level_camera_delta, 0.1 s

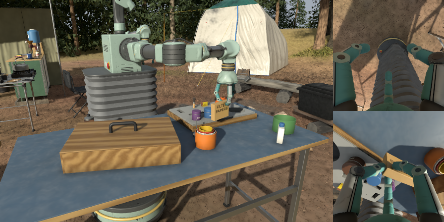R 278 316 1075, 0 100 0, -83 0 -56, 18, tips 0 -15 145, 16 8 146, -16 8 146. L -165 221 1909, 0 100 1, 99 0 12, 85, tips 0 51 147, 44 -26 146, -44 -25 147. Base. Camera 462, -1 32 95, 100 2 0

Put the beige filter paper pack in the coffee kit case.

R490448520503502502485t500511495i479492489m522491488 L500500500500500500501t500500500i500500500m500500500 B500500500
